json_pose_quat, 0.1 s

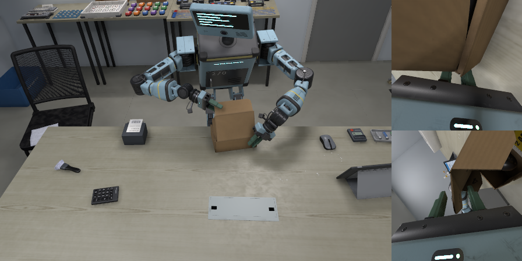R 532 -96 221, 51 81 -27, -44 -2 -90, 46. L 628 62 43, 3 -61 -79, -5 79 -61, 18. Base. Camera 1760 -235 1169, -75 0 -66, 6 100 -6
{"right": {"position": [0.532, -0.096, 0.221], "rotation": [0.600, -0.713, 0.357, -0.059], "gripper": 0.046}, "left": {"position": [0.628, 0.062, 0.043], "rotation": [0.008, -0.027, 0.946, -0.323], "gripper": 0.018}, "base": [0.000, 0.000, 0.000]}

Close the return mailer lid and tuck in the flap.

{"right": {"rotation": [0.601, -0.712, 0.357, -0.059], "gripper": 0.057}}
